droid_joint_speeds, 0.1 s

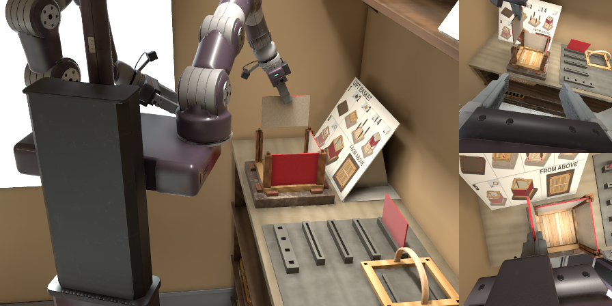R joints 3 54 -1 80 144 -42 -87, 591 -308 1118, 14 -41 -90, -94 -34 0, 4. L joints -14 -11 63 118 125 51 9, 336 -28 1169, 37 -75 -54, -90 -44 -1, 94. Torso joints 901. Base. Camera -1060 -523 1762, 87 21 -45, 24 -97 0

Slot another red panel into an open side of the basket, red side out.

[0.00, 0.04, 0.02, -0.02, -0.03, 0.04, 0.04, 1.00, 0.00, 0.00, 0.00, 0.00, 0.00, 0.00, 0.00, 0.00, 0.000, 0.000, 0.000, 0.00]
